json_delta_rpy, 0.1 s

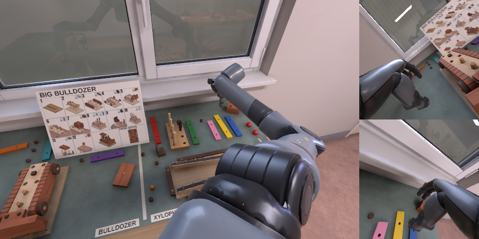R 295 -799 132, 0 -1 -100, 37 -93 1, 67, tips 17 5 123, 27 88 124, 6 89 124, -13 41 66. L 742 122 126, 24 -24 -94, -68 65 -34, 35, tips 17 -11 123, 27 -81 125, 6 -44 75, -13 -41 67. Base. Head -58 42. Camera 94 -71 637, 40 -63 -67, -85 -53 0

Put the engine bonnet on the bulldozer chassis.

{"right": {"position": {"x": -11.7, "y": -21.0, "z": -6.2}, "rotation": {"roll": 0.0, "pitch": -0.3, "yaw": -2.1}}, "left": {"grip": 0.37}}
